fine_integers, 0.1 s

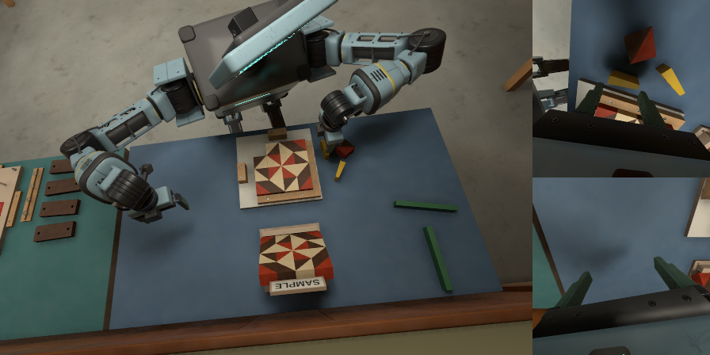R 457 -382 171, -1 0 -100, 0 100 0, 110. L 366 174 87, -8 0 -100, 99 -15 -8, 61. Base. Camera 784 -106 937, -39 5 -92, 32 94 -9
45694,-38157,17130,-9,-31279,-6,11000,36595,17409,8698,-23432,-20155,988,6101,0,0,0

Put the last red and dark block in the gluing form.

45729,-38145,17113,-10,-31278,9,11000,37731,20996,8601,-20220,-23841,537,6101,-7,-4,0
